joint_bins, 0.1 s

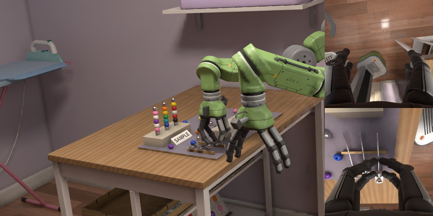R joints -17 18 29 51 141 119 1, 571 -42 44, 1 3 -100, -91 42 0, 2, tips 18 -10 144, 18 8 144, -18 14 145, -18 -14 145. L joints 36 -18 76 56 117 152 -132, 409 435 157, 0 -1 -100, 84 -54 0, 126, tips 18 74 147, 18 -74 147, -18 -74 147, -18 74 147. Torso joints 691. Base. Camera 350 1729 676, 21 -94 -27, -98 -19 -11

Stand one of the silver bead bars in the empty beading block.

128 128 130 128 126 131 126 7 128 128 128 128 129 128 128 128 128 128 128 128 128 128 128 128 128 128 128 255 128 128 128 128 128 128 128 128 128 128 128 128 128 128 128 128
